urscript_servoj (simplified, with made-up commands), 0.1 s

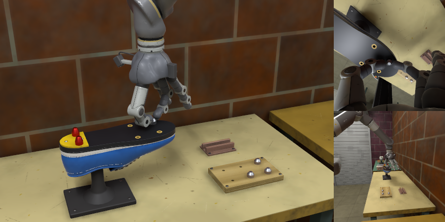R joints -32 44 -22 91 5 57 61, 637 172 176, 0 0 -100, 29 -96 0, 14, tips 0 -20 158, 30 113 166, 0 18 160, -30 115 165. Torso joints 827. Base. Camera -113 767 626, 70 -59 -41, -65 -76 -1
servoj([-0.5601, 0.7681, -0.3774, 1.5925, 0.0814, 0.9894, 1.0658])
rq_move(231)
set_thumb([0.000, -0.020, 0.158])
set_index([0.030, 0.113, 0.166])
set_middle([0.000, 0.018, 0.160])
set_ring([-0.030, 0.115, 0.165])
set_torso([0.827])
set_base([0.000, 0.000, 0.0000])

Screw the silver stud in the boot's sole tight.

servoj([-0.4736, 0.7519, -0.2575, 1.5884, -0.0199, 0.9717, 0.6863])
set_index([0.030, 0.123, 0.158])
set_middle([0.000, 0.017, 0.160])
set_ring([-0.030, 0.124, 0.158])
set_base([0.000, 0.000, 0.0001])
